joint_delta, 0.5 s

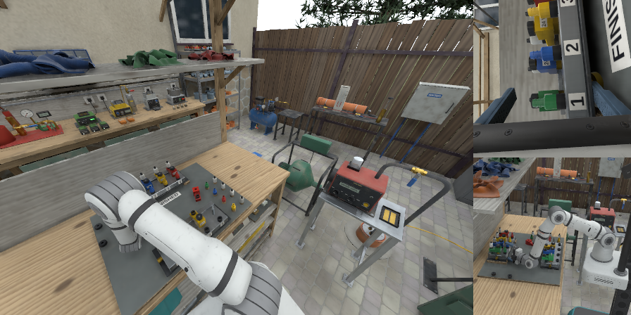R joints -29 59 104 49 -81 78, 715 171 90, 94 -33 4, 4 0 -100, 109. Torso joints 540. Base. Camera -4 98 728, 65 -49 -58, -60 -80 0

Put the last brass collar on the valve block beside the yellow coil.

R504497506485505502501 B500500500
